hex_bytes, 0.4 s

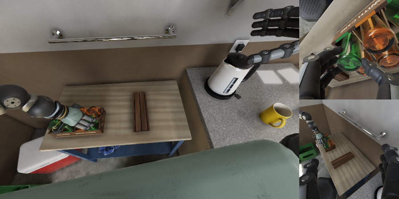R 264 163 286, -79 44 43, 45 -7 89, 126, tips 0 -75 145, 23 74 147, 0 74 147, -23 74 147. L -317 581 261, 25 94 21, -76 6 65, 45, tips 0 32 144, 23 -21 146, 0 -31 147, -23 -19 146. Base. Camera 708, 0 83 55, 100 0 0

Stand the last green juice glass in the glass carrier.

8037FD8028008008000008008008008008008008008008008008008008408098B2800800800C1E800800800800800800800800800800800800800800800
